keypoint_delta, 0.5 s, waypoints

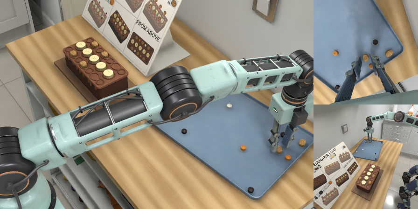R 349 1027 835, 0 100 0, 93 0 37, 30. Base. Camera 1066, 0 72 69, 100 0 0

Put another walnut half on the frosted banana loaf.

R500510500501501500501501500 B500500500
